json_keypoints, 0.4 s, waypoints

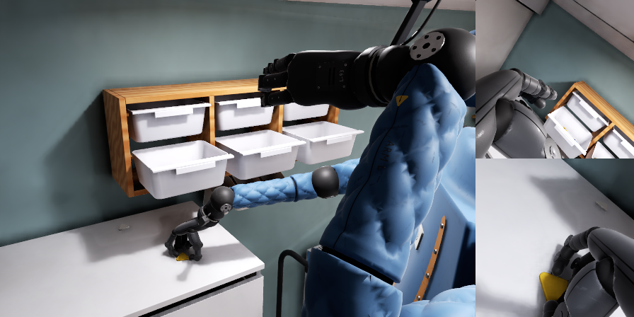R 690 -187 1206, 4 21 -98, 97 -25 -1, 18, tips 17 21 107, 26 67 109, 6 44 74, -13 40 66. L 348 112 1761, 16 -95 -27, -99 -16 -2, 96, tips 17 13 122, 29 -106 124, 6 -107 125, -18 -107 121. Camera 318 675 1827, 22 -92 -32, -97 -24 0
{"right": {"points": [685.1, -211.8, 1323.8, 671.5, -182.4, 1206.7, 708.1, -191.8, 1206.2], "thumb": [17.4, 21.4, 107.2], "index": [25.8, 67.4, 108.7], "middle": [5.6, 43.9, 74.2], "ring": [-13.1, 40.3, 66.1]}, "left": {"points": [329.4, 225.5, 1794.4, 290.8, 102.6, 1760.2, 405.4, 120.7, 1762.8], "thumb": [16.8, 12.6, 122.0], "index": [29.1, -105.9, 123.5], "middle": [5.6, -106.9, 124.6], "ring": [-18.0, -107.0, 121.0]}}

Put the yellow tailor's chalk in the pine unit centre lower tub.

{"right": {"points": [684.6, -211.3, 1323.9, 674.2, -182.7, 1206.8, 705.4, -191.0, 1206.4], "thumb": [17.4, 24.7, 106.5], "index": [25.8, 63.5, 107.8], "middle": [5.6, 44.0, 68.9], "ring": [-13.2, 40.3, 61.8]}, "left": {"points": [329.4, 225.6, 1794.5, 290.8, 102.8, 1760.1, 405.4, 120.8, 1762.9]}}
